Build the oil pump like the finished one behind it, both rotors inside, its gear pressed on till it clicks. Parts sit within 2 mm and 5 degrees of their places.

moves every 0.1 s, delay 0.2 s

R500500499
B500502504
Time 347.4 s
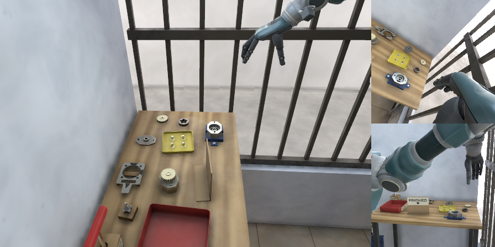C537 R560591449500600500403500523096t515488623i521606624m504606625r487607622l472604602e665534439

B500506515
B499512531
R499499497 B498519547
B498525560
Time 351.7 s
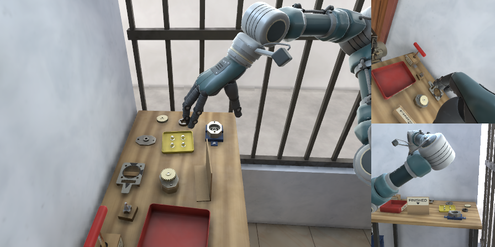C537 R514591372501600500404501472096t515488623i521606624m504606625r487607622l472604602e610559413

Re498509499
hold
Re499505500
hold
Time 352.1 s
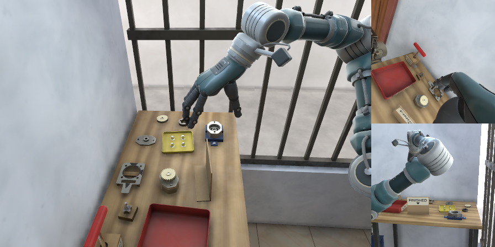C537 R514591372501600500404501472096t515488623i521606624m504606625r487607622l472604602e609564412

hold
hold
hold
hold
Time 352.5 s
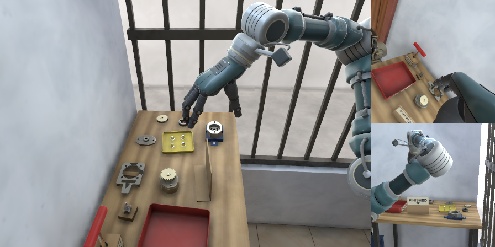C537 R514591372501600500404501472096t515488623i521606624m504606625r487607622l472604602e609564411

Ri499500500m500493500r500499500
Ri497500500m500467494r500480501l501492504
Ri495500500m501445473r501448487l503463506
Rm502451457r502438457l507439486
Ri497500500m502474462r502461448l506448460
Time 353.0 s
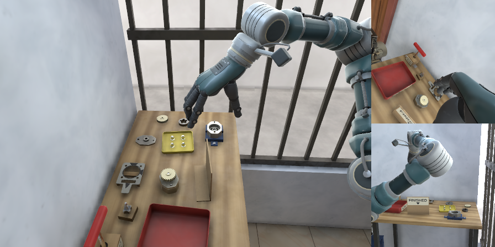C537 R514591372501600500404501472090t515488623i519606624m504582622r488592623l472598605e609564412

Rm501493480r502488463l504475456
Rm500498493r501499488l500497472
Rm500500495r500500498l500500492
R500501501500501500500t500502501i500493502m500500496r500500497l500501496
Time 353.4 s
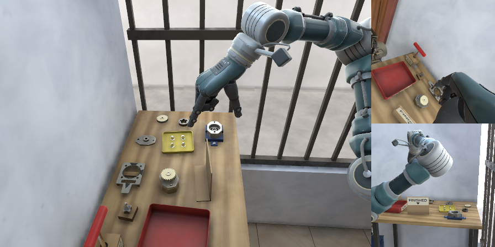C537 R514591372501600500404501472071t515488623i515605624m506544579r490540570l479538566e609564412

R497508511500504500500t500508501i500488501
R494516524500507500500t500512501i500485498
R491524537500511501500t500513501i500489494
R489529545500514501500i500489487e508509505
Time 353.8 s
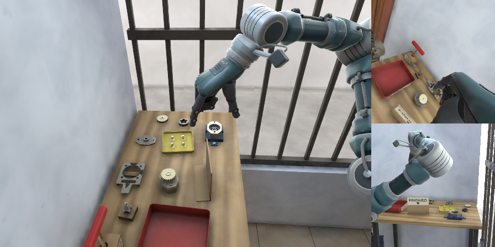C537 R513593375501600500403501475062t515492624i515595626m506544575r490540567l478539560e609565412

R489531548501515501500i501490485e507506503
R488532549501516500500t500501497i500497492e504504502
R488532549501516501500t500505493i500498496e500504502
R487532550501516501500t500511485i500499498e497503502
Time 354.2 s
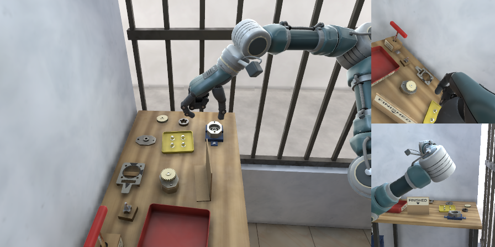C537 R509604393500600499400500493042t515503625i516579610m506544575r490540566l478539560e612568414

R488531549501516501500t501514490i500496499m500500499r500500499e493502502
R488532549501516500500t501521499i502484494m500500497r500500497l501500498e489502503
R488532549501516501500t499496502i500501500m501500500r500501500l501500500e486503504
R487532550501516501500t499496494i499504500m500500501r500500501e483504504
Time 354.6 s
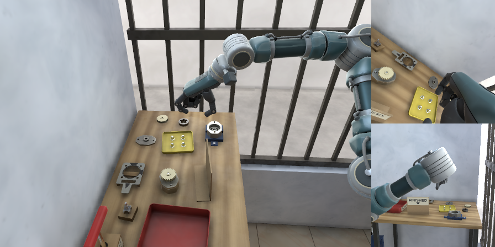C537 R504617412499600499401500515027t516517613i516576608m506544574r490540566l478539559e611569415

R487532549501515501500t500493492i499509502l500500501
R487532549502515500500t501499493
R488531548502516501500t500499497
R488531547501516501500
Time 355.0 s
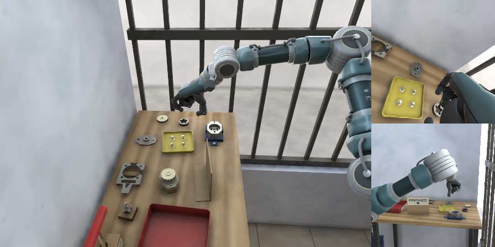C537 R498631432499600499407499536029t516516609i516577607m506544574r490540566l479539559e605571416

R490531541501514501500
R492530533501511500500
R495518519
R498507507501503501500
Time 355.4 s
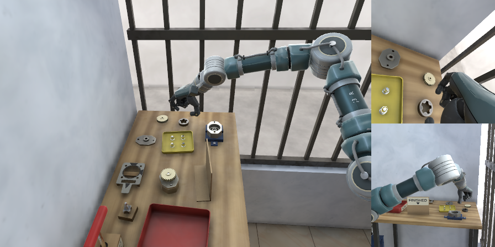C537 R494644451498600500416499554029t516516607i516578607m506544574r490540566l479539559e596576419

R500499500501501501500
hold
hold
hold
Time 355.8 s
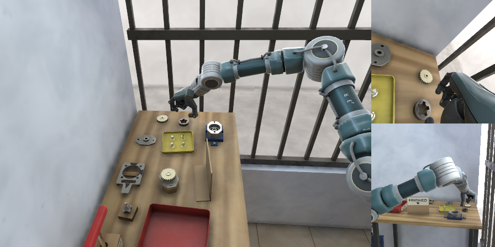C537 R493647454498600501418498557029t516516607i516578607m506544574r490540566l479539560e593578420

R501499499
R501498498
hold
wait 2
R501512499
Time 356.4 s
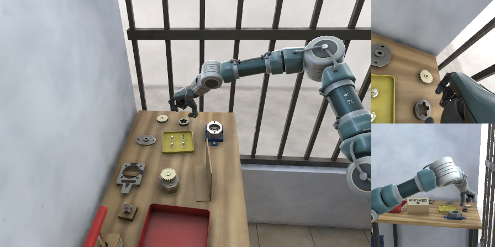C537 R493647454498600501418498557029t516516607i516578607m506544574r490540566l479539559e593578420

R501524498
R501531498e491509503
R501526499e491508502
R501516499500499500500e494506502
